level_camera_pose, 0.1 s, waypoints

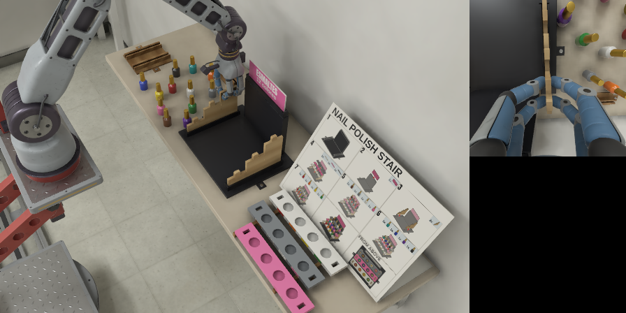R -13 1099 1184, -1 100 2, -52 -2 86, 2, tips 19 -8 146, 18 10 146, -18 10 146, -18 -8 146. Base. Camera 1215, 0 77 64, 100 -1 0
R497775546499600502448498586002t500500500i500500500m500500500r500500500 B500500500

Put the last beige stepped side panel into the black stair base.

R497775546499600502448498586000t500491503i500499500m500501501r500499501 B500501500
